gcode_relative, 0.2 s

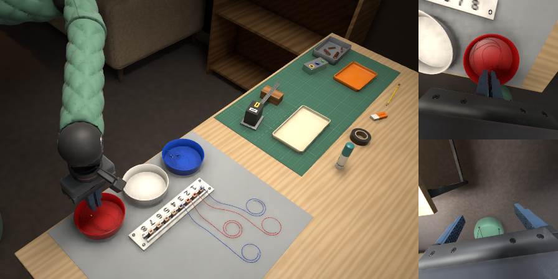R 831 -179 151, 0 0 -100, 0 -100 0, 110. L 871 264 49, 0 0 -100, -8 -100 0, 5. Camera 1343 -24 819, -37 60 -71, 80 60 9

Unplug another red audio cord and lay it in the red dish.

T2 G91 G1 X-0.7 Y1.5 Z-14.8 A0.0 B0.0 C0.0 S0.0
